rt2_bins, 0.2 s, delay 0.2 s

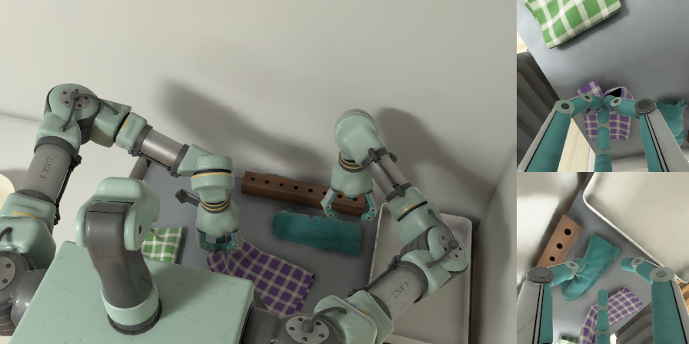R 547 -246 119, 0 -7 -100, -99 -10 1, 60, tips 0 -38 147, 33 19 147, -33 19 147. L 409 12 80, 0 -3 -100, 98 21 -1, 2, tips 0 10 143, 7 -5 143, -8 -4 143. Camera -302 -239 1205, 63 15 -76, 24 -97 0

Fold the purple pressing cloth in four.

0 128 128 128 128 128 128 147 128 128 128 128 128 128 128 128 128 126 116 131 132 128 128 230 128 128 128 128 128 128 128 128 128
